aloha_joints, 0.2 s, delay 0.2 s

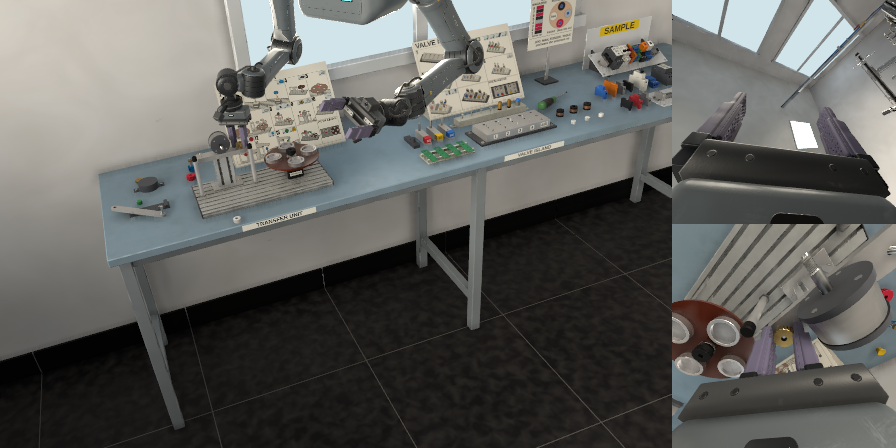R joints -19 17 -18 117 67 -100 107, 281 -279 978, -1 0 -100, 49 -87 0, 26. L joints -37 9 6 126 0 17 36, 423 290 1243, 96 -6 28, 18 90 -40, 94. Torso joints 662. Base. Camera 1477 1243 1871, -61 -58 -55, -64 76 -9
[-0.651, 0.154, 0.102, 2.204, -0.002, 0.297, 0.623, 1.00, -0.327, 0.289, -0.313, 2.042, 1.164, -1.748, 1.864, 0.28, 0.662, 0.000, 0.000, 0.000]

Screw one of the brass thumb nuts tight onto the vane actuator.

[-0.651, 0.154, 0.102, 2.204, -0.002, 0.297, 0.624, 1.00, -0.327, 0.289, -0.314, 2.042, 1.167, -1.747, 1.869, 0.43, 0.662, 0.000, 0.000, 0.000]
